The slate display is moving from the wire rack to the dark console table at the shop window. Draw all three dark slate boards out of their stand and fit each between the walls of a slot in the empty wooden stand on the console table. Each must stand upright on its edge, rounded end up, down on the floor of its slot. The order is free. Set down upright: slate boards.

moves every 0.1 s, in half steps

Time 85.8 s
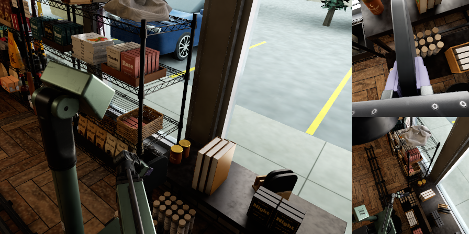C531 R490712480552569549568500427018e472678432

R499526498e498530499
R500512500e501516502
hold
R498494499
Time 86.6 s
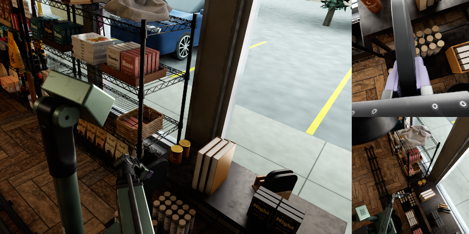C531 R492716480553569548567500426018e473682432

R577496495502518499500
R591494491504522499500
R601494488501522498500
R606494487501522498500
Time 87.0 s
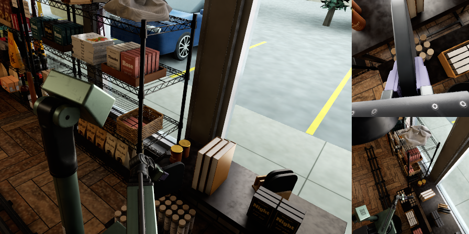C531 R512716479559570540555501417018e486682434

R606496487501520498500
R606496487501516498500
R606496487503514495500
R605494489501510496500
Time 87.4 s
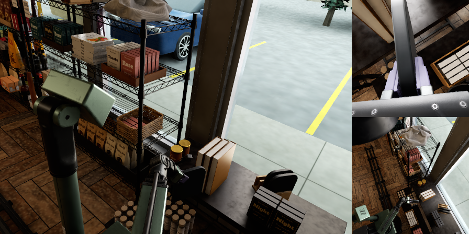C531 R536716476564570532544501410018e502682435

R604496493501506498500
R606496499501504498500
R605496504
R604494508501498498500
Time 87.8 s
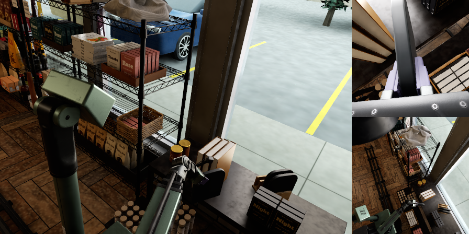C531 R560716476565570530541501409018e521682437

R601494513501494498500
R601494519501494496500
R597496529501492496500
R597496535501492496500
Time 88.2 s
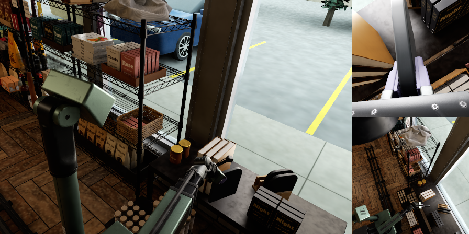C531 R582716481563570534547501412018e540682442

R595496542501492496500
R591496549501492498500
R589496556501494498500
R588494560501496496500
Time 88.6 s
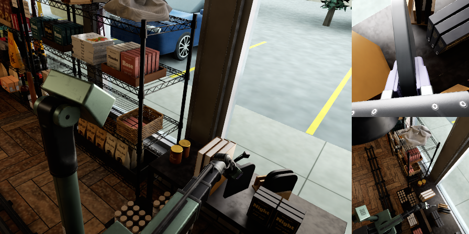C531 R603716492560571537551501414018e559682453

R586494561
R584496562503502497500
R584496562503506497500
R584496562501510498500
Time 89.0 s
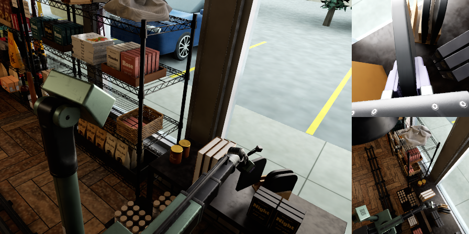C531 R622716505561570536550500413018e577682467

R583494560501514498500
R582494556501516498500
R571494546503516497500
R559494539503516497500
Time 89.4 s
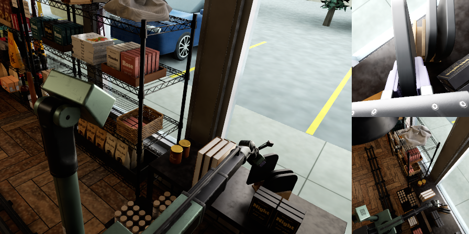C531 R640716517565570528539500408018e593682483

R548494530501514498500
R543494527501510498500
R540494524501510498500
R540494524501510498500
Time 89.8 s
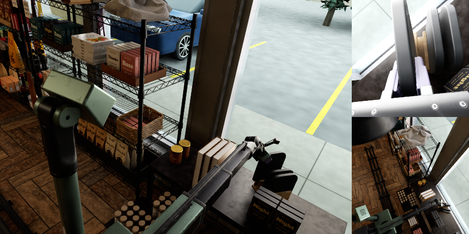C531 R650716523568570522530500405018e602682493

R535494521501510498500
R528494517501508498500
R515494508
hold
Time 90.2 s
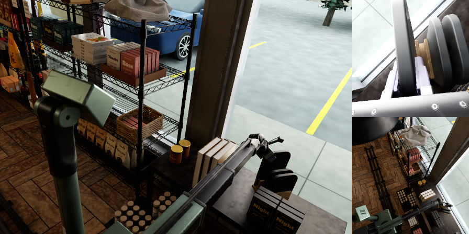C531 R657716527569570518525501403018e608682499

R498494499
hold
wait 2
R498494501
hold
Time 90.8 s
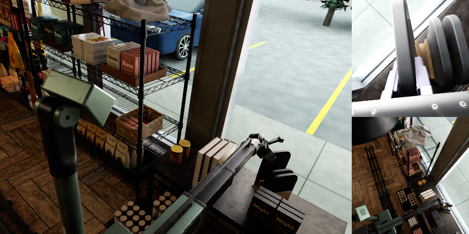C531 R657716528569570518525501403018e608682499

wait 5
R498496499
hold
R498500499
R498502499
R498502501
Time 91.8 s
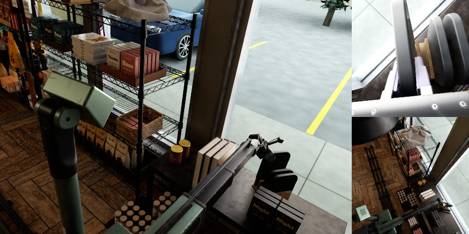C531 R657717528569570518525501403018e608683499

R500502500
R499504498
R498504499
R498502499
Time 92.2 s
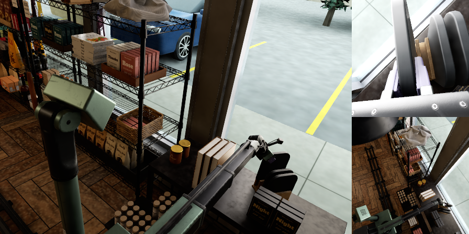C531 R657719528569570518525501403018e608685499

R498502499
R499500498
R498498499
hold
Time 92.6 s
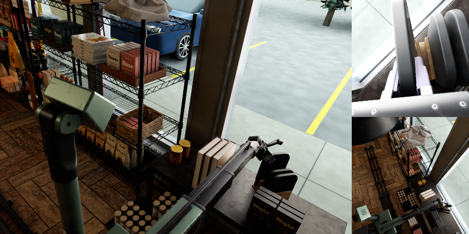C531 R657720528569570518525501403018e608686499

R498496499
hold
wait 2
R499500498e498506501
R499514498e498520501
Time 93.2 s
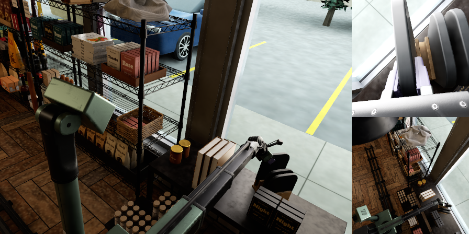C531 R657721528569570518525501403018e608686499

R498532501e498534501
R498544501e500544500
R498548499e500544500
R498546499e500542500
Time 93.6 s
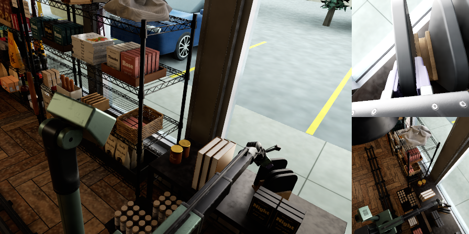C531 R657731528568571518525501403018e608695499

R498540499e498542499
R498526499e495534497
hold
R499498498499500498500
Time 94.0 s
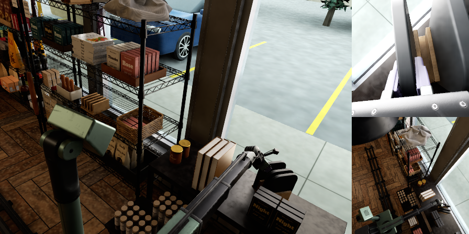C531 R657736528569570519525501403018e607702499

R500500500
hold
hold
R500496500501500498500
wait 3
R500500500500500500510
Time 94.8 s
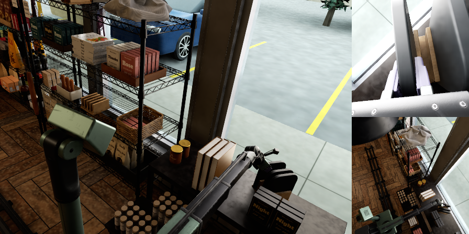C531 R657736528569570519525501403018e608702499

R500500500500500500505
R500500500
hold
hold
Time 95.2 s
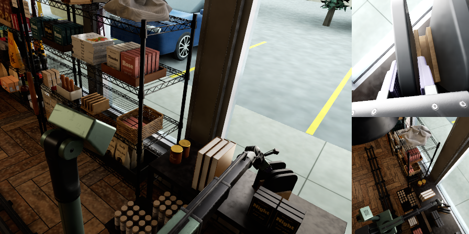C531 R657736528569570519525501403023e608702499

hold
hold
hold
hold
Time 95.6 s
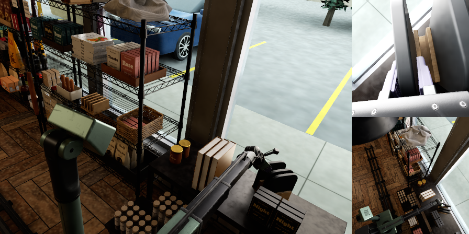C531 R657736528569570519525501403023e608702499

hold
hold
R502502499498500501500
hold
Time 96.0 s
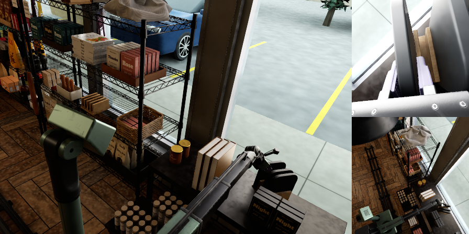C531 R657736528569570518525500403023e608702499

R500500500
hold
hold
hold
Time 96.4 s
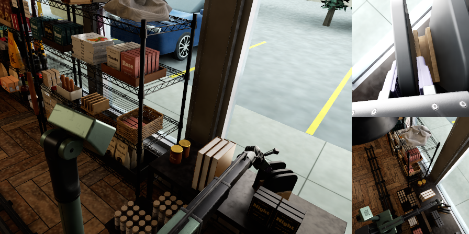C531 R657736528569570518525500403023e608702499

hold
hold
hold
hold
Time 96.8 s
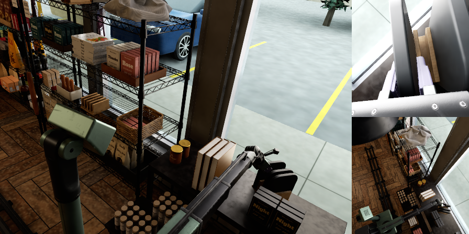C531 R657736528569570518525500403023e608702499

R500494500e502494499
R500480500e502480499
R500464500e500466500
R500452500e498458499
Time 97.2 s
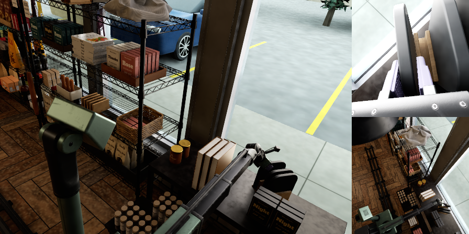C531 R657731528569570518525500403023e608698499

R500444500e495456497
R500444500e495456497
R500448500e498458499
R500456500e502458499
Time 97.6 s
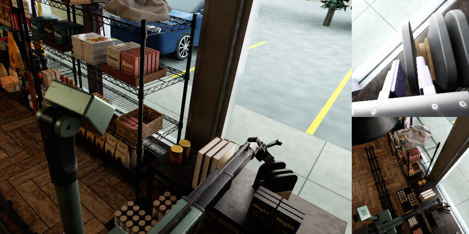C531 R657721528570569518525500403023e607688499

R500468500e504462501
Re504480501
R500498500
hold
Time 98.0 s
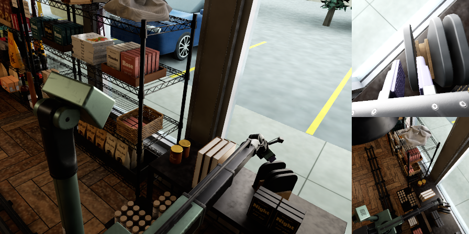C531 R657717528569570518525500403023e608683499

hold
R498500499
R485500490500498500500
R469500480500496500500
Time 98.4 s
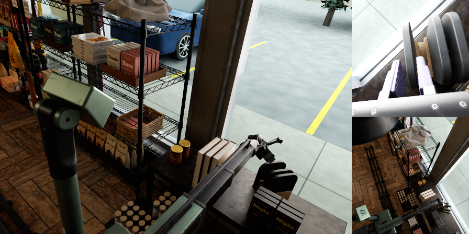C531 R655717526569570519526500404023e607683498

R454498469500494500500
R444500462500492500500
R438500455501492502500
R437500453501492502500
